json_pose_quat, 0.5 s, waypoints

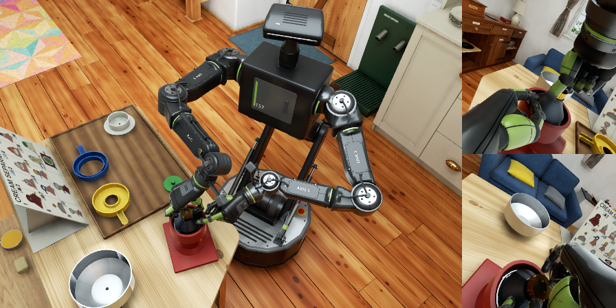R 584 -35 941, -1 -1 -100, 77 -64 0, 26, tips 16 18 107, 16 75 107, 7 44 71, -10 40 62, -21 40 56. L 512 -8 906, 28 -86 -42, -96 -29 -3, 0, tips 32 -78 95, 28 -110 122, 6 -40 64, -10 -37 59, -22 -38 54. Base. Camera 1061 377 1965, -57 -31 -76, -52 85 3
{"right": {"position": [0.584, -0.035, 0.941], "rotation": [0.002, 0.905, 0.425, -0.005], "gripper": 0.026, "thumb": [0.016, 0.018, 0.107], "index": [0.016, 0.075, 0.107], "middle": [0.007, 0.044, 0.071], "ring": [-0.010, 0.040, 0.062], "little": [-0.021, 0.040, 0.056]}, "left": {"position": [0.512, -0.008, 0.906], "rotation": [0.311, 0.672, -0.508, 0.440], "gripper": 0.000, "thumb": [0.032, -0.078, 0.095], "index": [0.028, -0.110, 0.122], "middle": [0.006, -0.040, 0.064], "ring": [-0.010, -0.037, 0.059], "little": [-0.022, -0.038, 0.054]}, "base": [0.000, 0.000, 0.000]}

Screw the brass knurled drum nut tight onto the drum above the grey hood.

{"right": {"position": [0.585, -0.034, 0.940], "rotation": [0.000, 0.561, 0.828, -0.002], "thumb": [0.016, 0.019, 0.107], "middle": [0.007, 0.044, 0.074], "ring": [-0.010, 0.040, 0.065], "little": [-0.021, 0.039, 0.059]}, "left": {"position": [0.509, -0.015, 0.898], "rotation": [0.324, 0.671, -0.514, 0.424], "thumb": [0.033, -0.078, 0.094], "index": [0.024, -0.096, 0.126], "ring": [-0.010, -0.037, 0.058], "little": [-0.022, -0.037, 0.055]}}
